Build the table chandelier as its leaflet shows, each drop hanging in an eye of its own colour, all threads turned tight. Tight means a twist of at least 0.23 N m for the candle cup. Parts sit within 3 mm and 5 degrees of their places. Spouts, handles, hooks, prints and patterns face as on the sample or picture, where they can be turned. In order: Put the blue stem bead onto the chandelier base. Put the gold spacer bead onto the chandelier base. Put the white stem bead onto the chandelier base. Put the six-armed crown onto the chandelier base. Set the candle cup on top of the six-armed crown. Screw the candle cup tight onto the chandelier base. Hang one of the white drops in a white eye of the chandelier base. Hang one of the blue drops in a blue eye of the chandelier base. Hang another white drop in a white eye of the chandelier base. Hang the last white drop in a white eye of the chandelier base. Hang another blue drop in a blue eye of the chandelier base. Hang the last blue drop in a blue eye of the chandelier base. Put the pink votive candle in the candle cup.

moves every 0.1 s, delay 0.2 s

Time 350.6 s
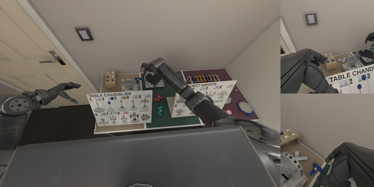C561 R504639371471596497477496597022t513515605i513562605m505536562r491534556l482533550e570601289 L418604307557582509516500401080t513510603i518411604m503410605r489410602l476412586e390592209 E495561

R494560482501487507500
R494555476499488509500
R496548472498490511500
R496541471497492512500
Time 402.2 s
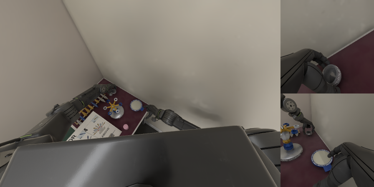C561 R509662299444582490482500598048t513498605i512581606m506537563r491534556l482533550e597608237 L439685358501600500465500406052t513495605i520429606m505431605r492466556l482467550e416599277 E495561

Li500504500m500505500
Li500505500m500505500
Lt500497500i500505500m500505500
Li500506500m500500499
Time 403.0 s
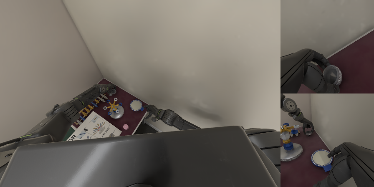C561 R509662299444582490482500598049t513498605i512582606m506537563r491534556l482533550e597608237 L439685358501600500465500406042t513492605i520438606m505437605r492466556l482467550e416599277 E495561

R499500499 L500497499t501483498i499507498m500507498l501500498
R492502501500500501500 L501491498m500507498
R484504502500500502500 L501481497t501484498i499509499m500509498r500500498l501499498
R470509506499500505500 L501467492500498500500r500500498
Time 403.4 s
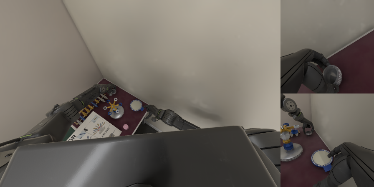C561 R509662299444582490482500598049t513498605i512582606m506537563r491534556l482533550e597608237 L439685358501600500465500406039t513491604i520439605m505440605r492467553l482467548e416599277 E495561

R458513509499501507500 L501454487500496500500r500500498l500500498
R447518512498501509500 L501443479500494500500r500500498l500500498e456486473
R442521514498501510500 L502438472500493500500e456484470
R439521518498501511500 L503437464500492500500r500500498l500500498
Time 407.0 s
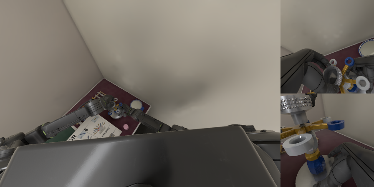C561 R456683312424564488484500599049t513498605i512582606m506537563r491534556l482533550e546621255 L451649312500600500489500401038t513491604i520439606m505440605r491465547l482465543e388593244 E495561

R501502500 Lt502481498r500499499
R501505500 Lt502480497i499509498m499509497
R501507500 L501500499500503500500
R501508500 L501500499500507500500t502479497
R501508500 L502500499500514500500
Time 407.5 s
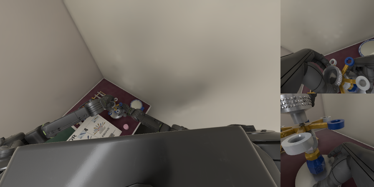C561 R456684312424564488484500599049t513498605i512582606m506537563r491534556l482533550e546621256 L450650312500600501489501401038t513491604i520440606m505441605r492464547l482465542e388593244 E495561

R501507499 L502500499500520500500
R500507499t499505501i500495501m500500499r500500499l500500499 L502500500500524500500
Rt498512501i499488501m500500497r500500498l500500498 L502500500500526500500
Rt498520501i499481501r500500497 L502500499500526500500
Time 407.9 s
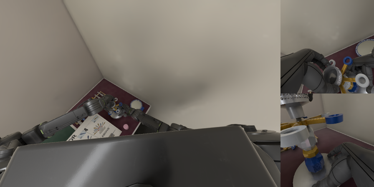C561 R456686312424564488484500599050t515497605i514581606m506537563r491534556l482533550e545620257 L450650312500600500478501402038t513491604i520440606m504441605r492464547l482465542e386590245 E495561

R499505498499501499500m500500497l501500498 L502500499500526500500
Rm500500497r500500498l501500498 L502500499500526500500
Rt497519501r500500498 L502500499499525500500
L501500499499525500500
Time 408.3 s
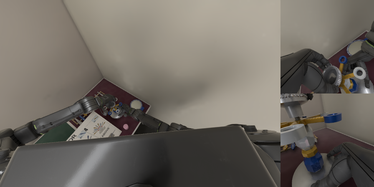C561 R456686313424564488484499599049t517497605i515581606m506537560r491533553l482533548e544620258 L451650312500600500452500412038t512491604i520440606m504441605r492464547l482465542e382585247 E495561

Rt497518501i498483501m500500497r500500498l500500498 L501500499500525499500
L501500499500525499500
L501500499500525499500
Ri498484501m500500498r500501498l500501498 L501500499500525500500
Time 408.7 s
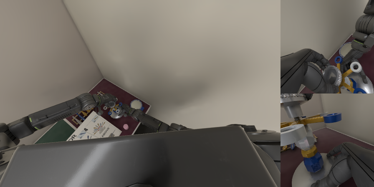C561 R456686313424564488485500599049t517497605i515580606m506537557r492533551l483533547e544620257 L451650312500600500430500429038t512491604i520440606m504441605r492464547l482465542e381580251 E495561

L501500499500526500500
L501500499500526500500
Rt497517501m500501499r500501498l500501499 L501500499500526500500
L501500499500525500500
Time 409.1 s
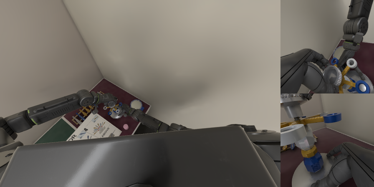C561 R456686313424564488485500599049t517497605i515580606m506537554r492534549l482534544e544620257 L451650312500600500414500450038t512491604i520440606m504441605r492464547l482465542e380577255 E495561

Rl500501499 L501500499500525500500
Rr500501499 L501500498500526500500e506500515
L502500498500526500500
L501500498500526500500
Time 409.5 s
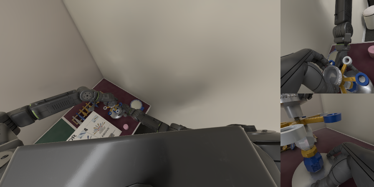C561 R456686313424564489485500599049t517497605i515580606m506538553r492535547l482535543e544620257 L451650312500600500403500475038t513491604i520440606m504441605r492464547l482465542e382576259 E495561

L501500498500526500500
L501500498500526500500
L501500498500526500500
L501500498499525500500
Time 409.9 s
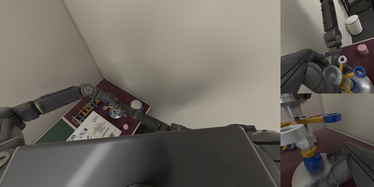C561 R456686312424564489485500599049t517497605i515580606m506538553r492536547l482535543e544620257 L451649311500600500400500499038t513491604i520440606m504441605r492464547l482465542e384577263 E495561

L501500498499525500500
L501500498500526500500
L500500498500526500500
L500500498500526500500t501480497m501508497
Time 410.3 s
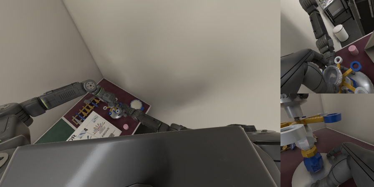C561 R456686312424564489485500599049t517497605i515580606m506538553r492536547l482535543e544620257 L452649311500600499404501529038t513492605i520440605m504441605r492464547l482465542e387578268 E495561

L500500498500525500500e513500518
L500500499500525501500
L500500499500526501500e513492522
L500500498500526501500e513490524
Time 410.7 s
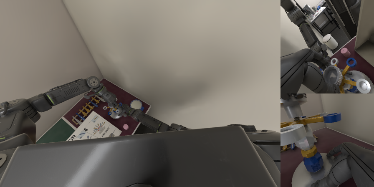C561 R456686312424564489485500599049t517497605i516580606m506538553r492536547l482535543e544620257 L451649310501600499416501554038t513492604i520440605m505441605r492464547l482465542e391579272 E495561

L500500499500526500500e513487524
L500500499500525500500e514487524
L499500499500525500500e514487522
L499500499500525501500e515487522
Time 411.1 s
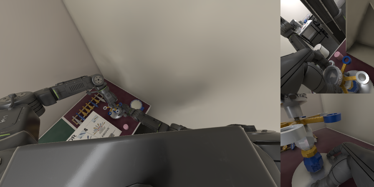C561 R456686312424564489485500599049t517497605i516580606m506538553r492536547l482535543e544620257 L451650310500600499431500573038t513492604i520440605m505442605r492464547l482465542e394577279 E495561

L499500499500526501500t499480497m500507498e516486522
L499500499500526501500e516485521
L499500499500526500500e517485521
L499500499500525500500e517484520
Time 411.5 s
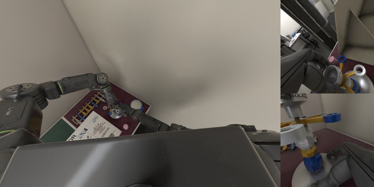C561 R456686312424564489485500599049t517497605i516580606m506538553r492536547l482535543e544620257 L451649310500600499456501590038t514492604i520440605m505442605r492464547l482465542e399572286 E495561

L499500499500525500500e518483520
L499500499500525501500e519483519
L499500499500526501500e520485518
L499500500500526500500e520485517
